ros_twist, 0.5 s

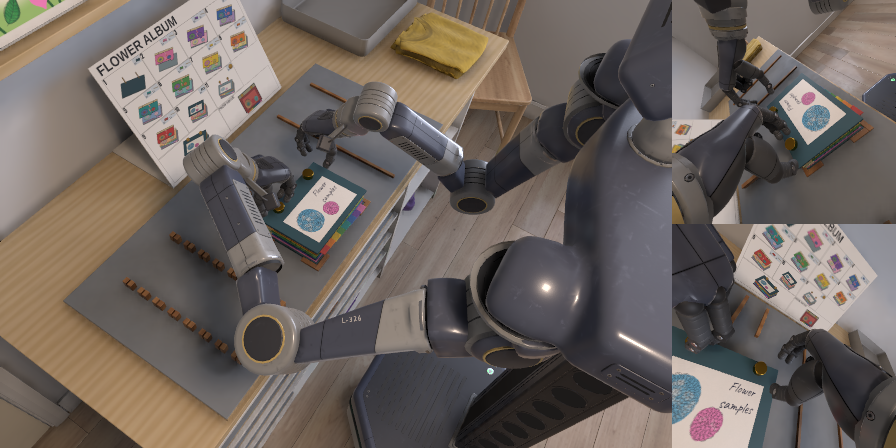R 532 -84 116, 0 0 -100, 99 -16 0, 40, tips 15 19 124, 24 75 125, 6 75 125, -10 40 66, -22 39 60. L 535 69 114, 0 0 -100, 15 99 0, 41, tips 15 -19 124, 24 -75 126, 7 -75 125, -10 -40 66, -22 -39 60. Base. Camera 161 547 941, 24 -51 -83, -85 -53 7

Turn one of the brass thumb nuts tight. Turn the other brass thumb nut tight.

right_twist: {linear: {x: -0.019, y: -0.106, z: 0.029}, angular: {x: 0.00, y: 0.00, z: 0.66}}
right_gripper: {position: 0.041}
right_thumb: {thumb_x: 0.000, thumb_y: 0.000, thumb_z: 0.000}
right_index: {index_x: 0.000, index_y: 0.000, index_z: 0.000}
right_middle: {middle_x: 0.000, middle_y: 0.000, middle_z: 0.000}
right_ring: {ring_x: 0.000, ring_y: 0.000, ring_z: 0.000}
right_little: {little_x: 0.000, little_y: 0.000, little_z: 0.000}
left_twist: {linear: {x: -0.015, y: 0.080, z: 0.021}, angular: {x: 0.01, y: 0.00, z: 0.70}}
left_gripper: {position: 0.041}
left_thumb: {thumb_x: 0.000, thumb_y: 0.000, thumb_z: 0.000}
left_index: {index_x: 0.000, index_y: 0.000, index_z: 0.000}
left_middle: {middle_x: 0.000, middle_y: 0.000, middle_z: 0.000}
left_ring: {ring_x: 0.000, ring_y: 0.000, ring_z: 0.000}
left_little: {little_x: 0.000, little_y: 0.000, little_z: 0.000}
cmd_vel: {linear: {x: 0.000, y: 0.000}, angular: {z: 0.000}}
